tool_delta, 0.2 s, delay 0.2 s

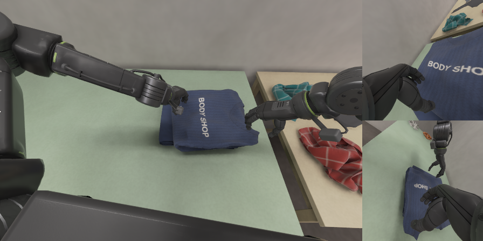R 234 362 223, 8 100 -4, -86 9 50, 48, tips 13 10 105, 18 69 105, 3 71 105, -10 71 102, -23 73 92. L -4 420 367, 7 99 9, -51 11 -85, 52, tips 12 -7 105, 18 -71 106, 4 -72 105, -10 -72 102, -23 -73 92. Base. Head 9 54. Camera 1350, 0 81 58, 100 0 0

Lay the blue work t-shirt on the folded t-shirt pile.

R516542503507499490503t500498500i500501500m500499500r500500500l500500500 L474479495509504533497t501499500i500500500m500501500r500500500l500500500 B500500500
